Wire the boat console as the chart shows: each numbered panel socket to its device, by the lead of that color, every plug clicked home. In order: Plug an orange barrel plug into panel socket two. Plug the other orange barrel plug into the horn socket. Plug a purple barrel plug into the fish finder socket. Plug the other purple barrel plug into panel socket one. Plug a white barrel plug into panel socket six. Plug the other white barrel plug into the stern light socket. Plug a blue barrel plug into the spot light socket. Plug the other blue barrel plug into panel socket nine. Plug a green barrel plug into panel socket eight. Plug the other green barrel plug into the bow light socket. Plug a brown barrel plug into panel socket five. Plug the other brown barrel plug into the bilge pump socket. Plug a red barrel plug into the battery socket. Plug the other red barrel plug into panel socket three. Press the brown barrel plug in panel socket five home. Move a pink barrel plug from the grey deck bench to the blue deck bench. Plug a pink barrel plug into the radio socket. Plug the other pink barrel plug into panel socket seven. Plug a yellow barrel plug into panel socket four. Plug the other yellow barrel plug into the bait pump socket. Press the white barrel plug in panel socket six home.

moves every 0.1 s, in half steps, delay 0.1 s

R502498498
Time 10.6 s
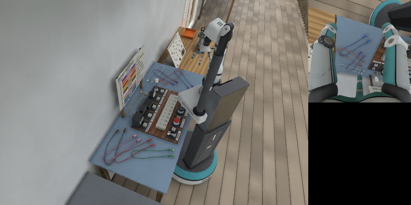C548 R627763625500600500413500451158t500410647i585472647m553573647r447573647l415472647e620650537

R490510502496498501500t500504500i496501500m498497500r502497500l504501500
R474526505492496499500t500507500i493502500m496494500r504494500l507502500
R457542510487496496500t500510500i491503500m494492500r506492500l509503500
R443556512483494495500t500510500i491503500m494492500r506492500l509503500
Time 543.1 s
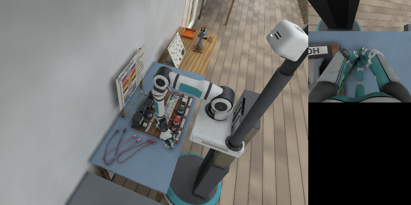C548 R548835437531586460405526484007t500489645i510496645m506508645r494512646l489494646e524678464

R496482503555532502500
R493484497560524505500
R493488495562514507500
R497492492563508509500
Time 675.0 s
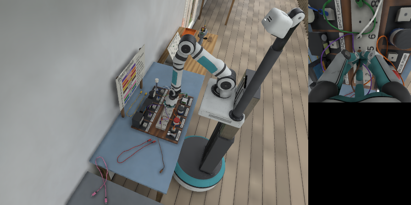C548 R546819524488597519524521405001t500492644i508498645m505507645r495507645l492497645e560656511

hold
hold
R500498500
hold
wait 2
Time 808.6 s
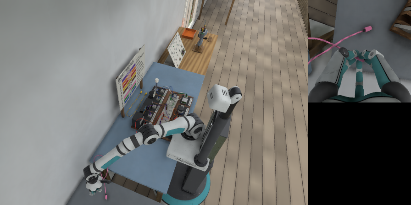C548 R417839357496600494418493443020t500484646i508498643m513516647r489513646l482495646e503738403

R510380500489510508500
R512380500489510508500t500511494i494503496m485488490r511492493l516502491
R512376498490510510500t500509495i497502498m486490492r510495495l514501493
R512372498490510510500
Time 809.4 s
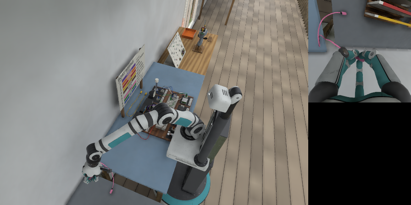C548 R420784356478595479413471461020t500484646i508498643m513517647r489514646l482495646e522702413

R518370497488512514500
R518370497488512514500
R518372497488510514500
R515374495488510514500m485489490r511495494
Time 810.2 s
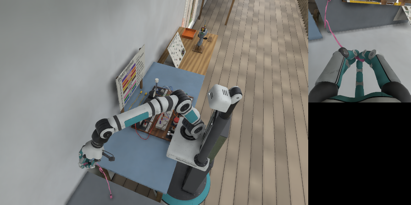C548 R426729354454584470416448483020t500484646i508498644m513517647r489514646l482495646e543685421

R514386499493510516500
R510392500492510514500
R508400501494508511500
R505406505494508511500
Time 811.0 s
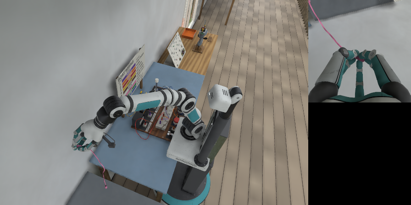C548 R428685355436571470426433499020t500484646i508498644m513517647r489514646l482495646e548682422

R496432566496510509500
R496448566498510509500
R496462566499508506500
R496470566499510506500
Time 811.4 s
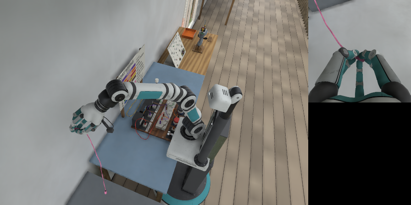C548 R426672369430566472430429506020t500484646i508498644m513517647r489514646l482495646e549681425

R494480566499510504500
R496488566499510504500
R496492566498512502500
R496494566500512502500
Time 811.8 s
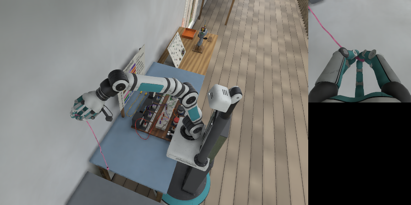C548 R424668383426563477433427512020t500484646i508498644m513517647r489514646l482495646e552680430

R496496566500512502500
R496496568500510500500
R495498572500510500500
R493502574500512500500
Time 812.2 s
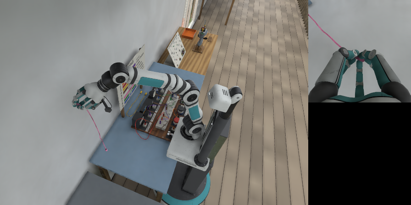C548 R422668400424563484435426518020t500484646i508498644m513517647r489514646l482495646e555678434

R494504566500510500500
R496506556500508500500
R499506539
R502506520
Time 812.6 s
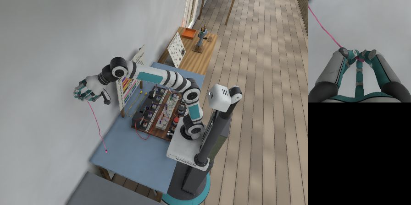C548 R420669412423563488436426522020t500484646i508498644m513517647r489514646l482495646e556678436

R504502509
hold
hold
hold
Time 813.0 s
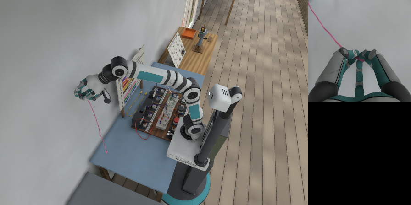C548 R420670413423563488436426522020t500484646i508498644m513517647r489514646l482495646e557678437

hold
hold
R504500501
hold
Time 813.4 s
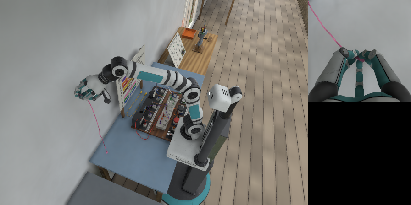C548 R420670413423563488436426522020t500484646i508498644m513517647r489514646l482495646e557678437

hold
hold
hold
hold
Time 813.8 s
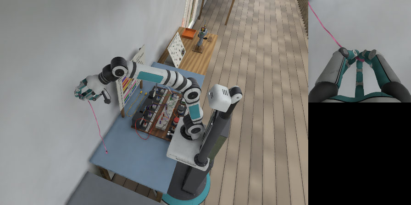C548 R420670413423563488436426522020t500484646i508498644m513517647r489514646l482495646e558677437

R497504494
R491514485
R489526484
R494534489502500498500
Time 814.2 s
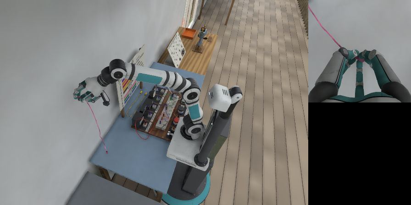C548 R419673411423563488436426522020t500484646i508498644m513517647r489514646l482495646e557678436

R505540503501500496500
R512544520501500496500
R521548539501500496500
R528552552499498494500
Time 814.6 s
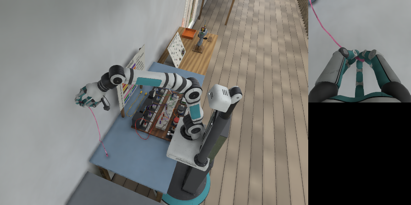C548 R419683413425566489434428521020t500484646i508498644m513517647r489514646l482495646e559677437

R534556563501498492500t501508496r511495495l514500493
R536562573501498492500
R539572578501496492500t501509496m485488490l514501493
R541582582502496489500t501510495i494502497m484487489r512494494l515501492
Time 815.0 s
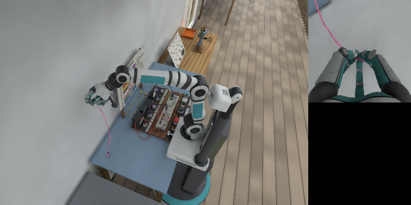C548 R426697427429569488430432520020t500484647i508498644m513517647r489514646l482494646e568675440

R542590586504498487500
R545596589504496487500i494502496m483486488r513493493l516502491
R547600591502496487500t501511494i493503496l517502491
R549598591504494487500t501512493i492503495m482484487r514492492l519503490
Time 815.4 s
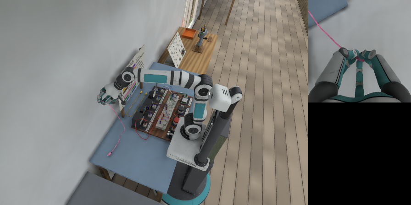C548 R435718446436575487424438516020t500484647i508498643m513517647r489514646l482494646e576675441

R555600588503492485500t501512493
R560598585503490485500t501512493m482484486
R565596576503488485500t501512493
R570594560506486487500
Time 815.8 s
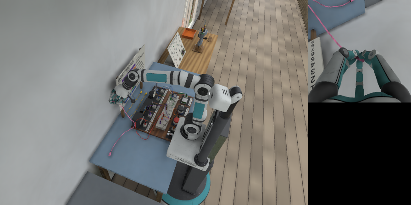C548 R449743466446583484416446508020t500485646i508498643m513517647r489514646l482495646e577675441

R575588541506482487500
R578582524506480487500
R577578508506478487500
R574576495508476486500
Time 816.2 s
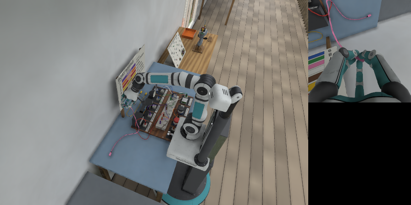C548 R465762472456588480411454493020t500485646i508498643m513517647r489514646l482495646e578675441

R562576472508474486500
R548578451507472484500
R532580433509468484500
R519580423512466486500
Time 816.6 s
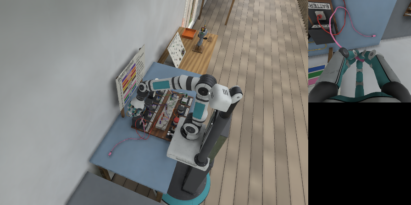C548 R476778465469592478411464474020t500485646i508498643m513517647r489514646l482495646e579675441

R501582418512464488500t501512494m481484486r515492492
R486584415512464488500
R476588411512464488500
R471588408514466489500
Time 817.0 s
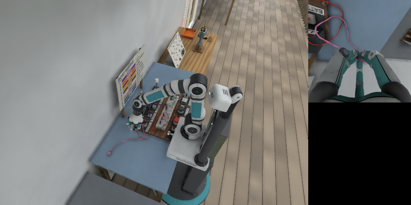C548 R476797446484597480419476447020t500485647i508498643m513517647r490514646l482495646e569675443

R467586410515472491500
R464586413513478494500
R460584416511482494500
R459582418511484496500
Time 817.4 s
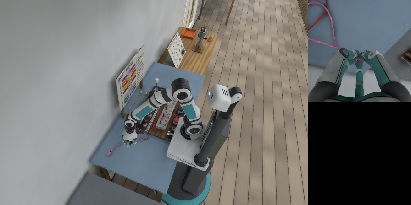C548 R467819424496599490431490428020t500485647i508498643m513517647r490514646l482495646e540684437

R461578422511488496500
R464574425511492496500
R468562439508496499500
R477550451504500499500
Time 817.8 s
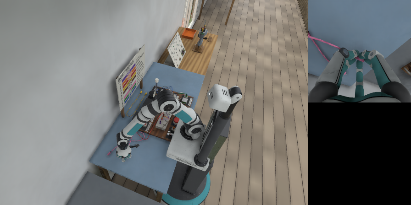C548 R460834409500600499436499423020t500485647i508498643m513517647r490514646l482495646e527693428

R484536468
R490524479500500502500
R494514489
R499508494
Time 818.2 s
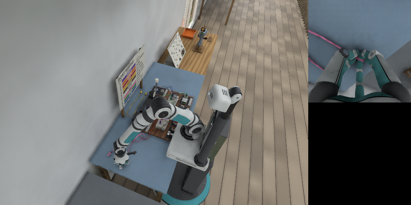C548 R456842402500600500436500423020t500485647i508498643m513517647r490514646l482495646e519701422

hold
hold
hold
hold
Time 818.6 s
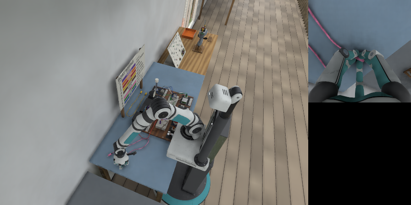C548 R456842402500600500436500423020t500485647i508498643m513517647r490514646l482495646e519701422

hold
hold
Rt501511493i493504495m483484486r513491492l518502490
Rt500505497i497502498m491493495r507496497l509501496
R502502500t500500501i500500501m500500501r501500500l500501500
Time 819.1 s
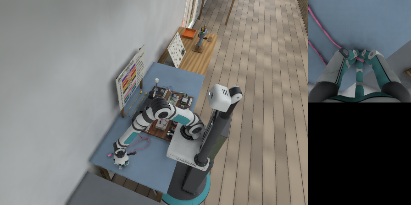C548 R456842402500600500436500423020t500484647i508498643m513516647r489514646l482495646e519701422

R502500502t500499500i501500500m500501500r500501500l499500500
R502498502
R502494502m500501499
R502486502m499500500
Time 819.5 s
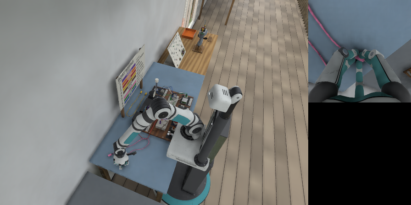C548 R456842402500600500436500423023t500482647i509497644m514518647r488515647l480494647e519701422

R504472501t500497500i504499500m501503500r499503500l498499500
R504460501t500491499i512496501m503506499r496507499l494497499
R502452502t500488499i516494502m505509499r494510499l490496499
R502452502498504498500t500499500i507497502m500501500r499502500l499499500
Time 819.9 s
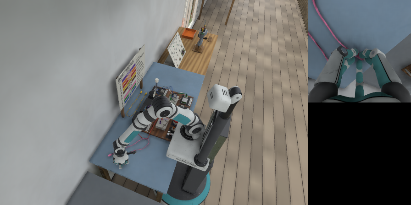C548 R456837402500600500436500423029t500479647i513496644m515520647r487517646l478494647e522698423

R503468506493520497500i502499502m497497501r502497501l503501501
R504490511489536494500m496495500l506502500
R504500513486544492500t500502500m497496500
R504502513486548490500m498497500
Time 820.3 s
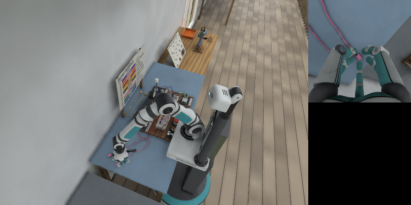C548 R456831403502600495426498433032t500477647i521493646m515521647r486519647l477493647e524695425

R506500511486548490500
R504500509486546490500l501500500
R504500509486544490500
R506500511488544488500
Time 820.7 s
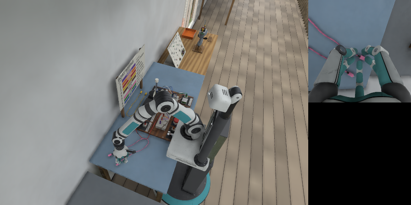C548 R457831405506598482405500468028t500478647i521493646m513518647r487518647l479493646e523696430

R506500511488546488500
R506500509486546488500
R504500509485546486500
R504500509485544486500
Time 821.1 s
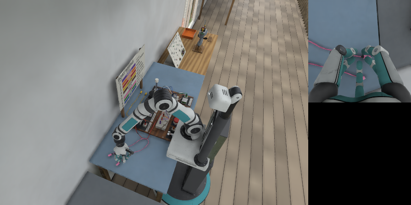C548 R458832406506596472400506498028t500478647i520493646m513518647r487518647l479493646e522696433

R504500509487544486500
R506500509487544486500
R506502509487544486500
R506502509485544484500
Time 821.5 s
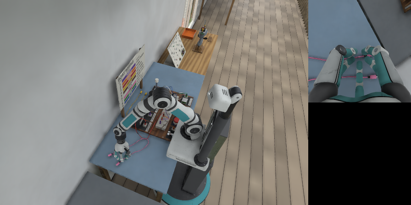C548 R458832408505591459408520534028t500478647i520493646m513518647r487518647l479493646e521697438

R506500509485544484500
R506500509487544482500
R506500509487544482500
R506502509485544482500
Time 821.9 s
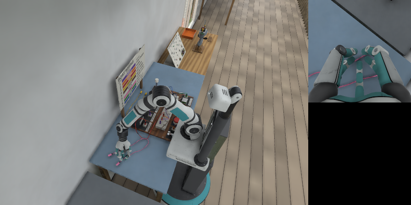C548 R459832409501586450425534557028t500478647i520493646m513518647r487518647l479493646e520697441

R508502509485542482500
R506500509485542482500
R506500509487542482500
R506500509486542480500
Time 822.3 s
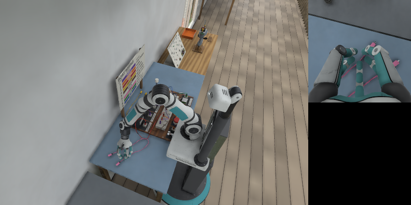C548 R459833411494580440457552574028t500478647i520493646m513518647r487518647l479493646e520698445

R506500509484542481500
R508502509484542481500
R506502509484542481500
R508500509484540481500
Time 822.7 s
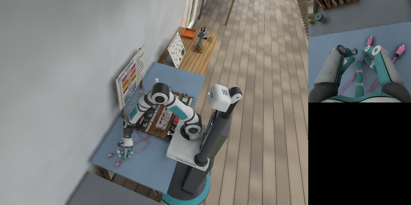C548 R460833413485574435491565576028t500478647i520493646m513518647r487518647l479493646e519698448

R508500511484540481500
R506502513484538481500
R505500507490524488500
hold
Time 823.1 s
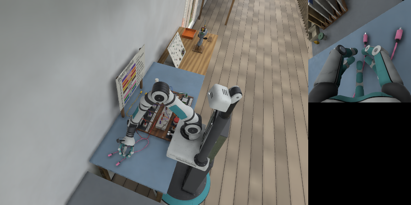C548 R461834415477570432522572566028t500478647i520493646m513518647r487518647l479493646e519699450

R502498502
hold
hold
R502498500
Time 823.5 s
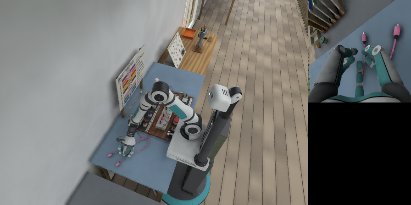C548 R461834415476569432523572565028t500478647i520493646m513518647r487518647l479493646e519699451

hold
R502498498
hold
hold
hold
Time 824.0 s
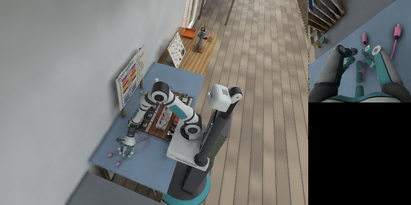C548 R461834414476569432523572565028t500478647i520493646m513518647r487518647l479493646e519699450

R499498496498518500500
R496498491496536501500
R496496489498540502500
R496496489500538502500
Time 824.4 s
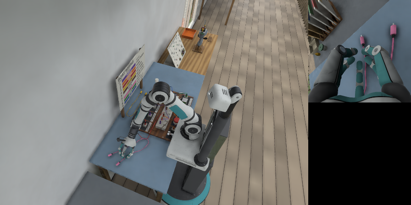C548 R459834413465568436534573559028t500478647i520493646m513518647r487518647l479493646e520697449

R496498489502536500500
R496498489504534499500
R499498494502520500500
hold
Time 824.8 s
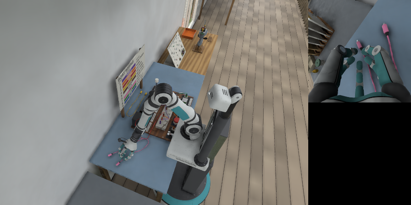C548 R458834411450569448549572550028t500478647i520493646m513518647r487518647l480493646e523694442

R502498502500502500500
R502498502
hold
hold
hold
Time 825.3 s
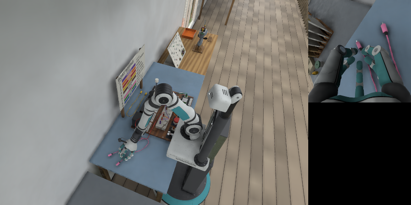C548 R458834411449570449549572549028t500478647i520493646m513518647r487518647l480493646e524694442

R487502486t500498500i502499500m501501499r499501500l498499500
R473508472
R468516467t500499500m501501500
R470520471r500501500
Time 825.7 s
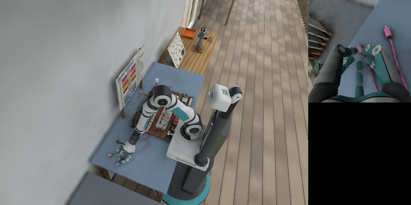C548 R453835407449570449549572549030t500476647i522493646m514519646r486518647l478493646e522696440

R480518481
R493516493t500502500i499501500m499499500r501499500l501501500
R500512498t500505500i496502500m497496500r503496500l504502500
R502506500t500508500i492503500m495494500r505493500l508503500
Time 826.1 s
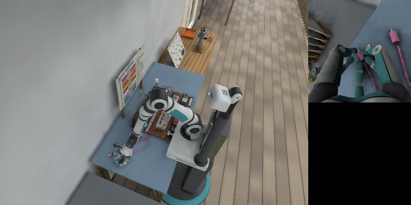C548 R449840403449570449549572549028t500478647i522493646m513518646r487517646l478493646e517700437

R502504500t500510500i490503500m494493500r506492500l510503500
R502502502t500505500i495501500m497497500r503496500l505501500
Rt500504500i495501500m500502500r500502500l505501500
Rt500502499i497501498m497498498r504497498l503501498
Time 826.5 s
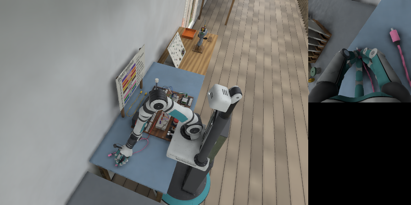C548 R449841403449569449549572549013t500487647i513495647m510511647r490511647l487495647e516701437

R505498503t500505497i493503495m494494496r507493495l507503495
Rl507502495
Rt500501499i498501499m496497498r504497498l502501499
R502498502t500503498i495501497m494495496r506494496l506502497
